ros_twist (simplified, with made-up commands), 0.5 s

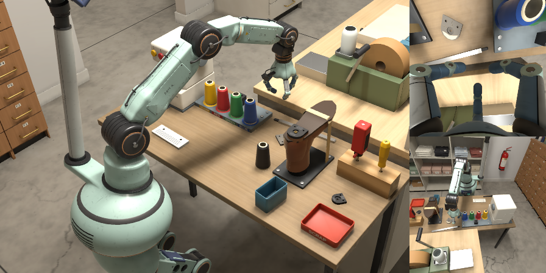R 591 -141 941, 0 -1 -100, 63 78 -1, 45, tips 0 -32 135, 26 15 133, -26 15 133. Base. Camera -688 -1047 2025, 53 56 -63, 68 -73 -7

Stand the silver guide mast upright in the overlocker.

twist: {linear: {x: -0.005, y: -0.034, z: -0.030}, angular: {x: 0.00, y: 0.00, z: -0.68}}
gripper: {position: 0.041}
thumb: {thumb_x: 0.000, thumb_y: -0.001, thumb_z: 0.000}
index: {index_x: -0.002, index_y: -0.003, index_z: -0.001}
middle: {middle_x: 0.001, middle_y: 0.000, middle_z: 0.000}
cmd_vel: {linear: {x: 0.000, y: 0.000}, angular: {z: 0.000}}
